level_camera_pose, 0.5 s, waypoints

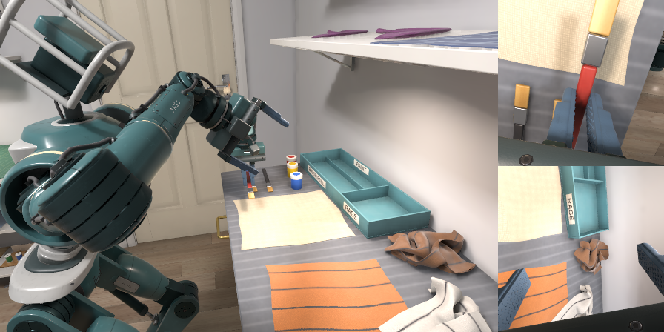R 22 228 644, 71 64 30, 60 -77 24, 110. L -32 437 916, 0 100 0, -100 0 -8, 13. Base. Camera 498, -3 39 92, 100 7 0
R506557411571564530560423524110 L492609479500600500400500492013 B500500500

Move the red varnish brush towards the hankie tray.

L500610455501600500401501486009
